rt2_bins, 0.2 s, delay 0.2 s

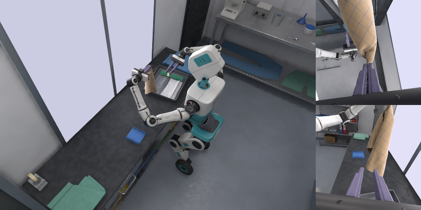R 422 -47 295, 7 91 -41, 100 -7 0, 27. L 476 176 478, 15 -96 -22, 99 15 3, 2. Base. Camera -290 1231 1639, 33 -53 -78, -81 -58 6

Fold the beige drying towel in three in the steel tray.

0 128 128 128 128 128 128 201 134 128 131 111 127 146 255 128 128 128
